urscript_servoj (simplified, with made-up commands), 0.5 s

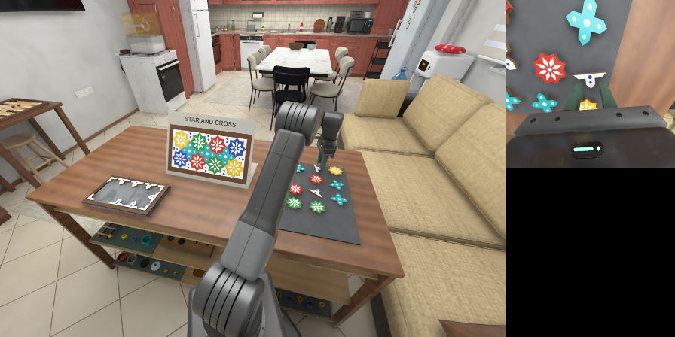R joints 39 63 39 0 77 -118, 561 -498 47, 0 0 -100, 98 -20 0, 34. Torso joints 342. Base. Camera -85 -21 633, 75 -16 -64, -21 -98 0
servoj([0.6890, 1.1052, 0.6875, -0.0009, 1.3507, -2.0590])
rq_move(177)
set_torso([0.342])
set_base([0.000, 0.000, 0.0000])

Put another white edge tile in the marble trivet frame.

servoj([0.6883, 1.1173, 0.6937, -0.0007, 1.3339, -2.0672])
set_base([0.000, 0.000, 0.0001])
